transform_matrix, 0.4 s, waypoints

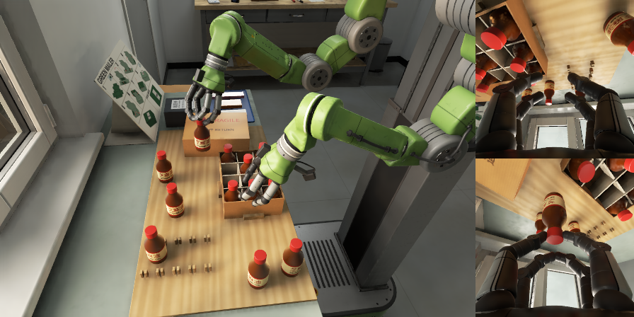R 565 -70 1006, 39 27 -88, -58 82 0, 19, tips 18 -17 146, 18 18 146, -18 5 141, -18 -5 141. L 442 177 949, 45 -14 -88, 29 96 0, 39, tips 18 28 146, 18 -27 147, -18 -26 146, -18 26 146. Base. Camera 538 655 1454, -10 -76 -64, -99 12 1
right matrix: -0.719 -0.576 0.388 0.565 -0.508 0.817 0.272 -0.070 -0.474 -0.001 -0.881 1.006; gripper: 0.019; thumb: 0.018 -0.017 0.146; index: 0.018 0.018 0.146; middle: -0.018 0.005 0.141; ring: -0.018 -0.005 0.141
left matrix: -0.842 0.292 0.454 0.442 0.256 0.956 -0.142 0.177 -0.475 -0.003 -0.880 0.949; gripper: 0.039; thumb: 0.018 0.028 0.146; index: 0.018 -0.027 0.147; middle: -0.018 -0.026 0.146; ring: -0.018 0.026 0.146
base: 0.000 0.000 0.000

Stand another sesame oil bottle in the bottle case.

right matrix: -0.636 -0.695 0.334 0.498 -0.615 0.719 0.324 -0.009 -0.466 0.001 -0.885 1.023; gripper: 0.005; thumb: 0.018 0.010 0.132; index: 0.018 -0.020 0.124; middle: -0.018 -0.017 0.128; ring: -0.018 0.018 0.127
left matrix: -0.838 0.312 0.448 0.450 0.275 0.950 -0.146 0.276 -0.471 0.001 -0.882 0.936; gripper: 0.038; index: 0.018 -0.027 0.146; middle: -0.018 -0.027 0.146; ring: -0.018 0.027 0.146
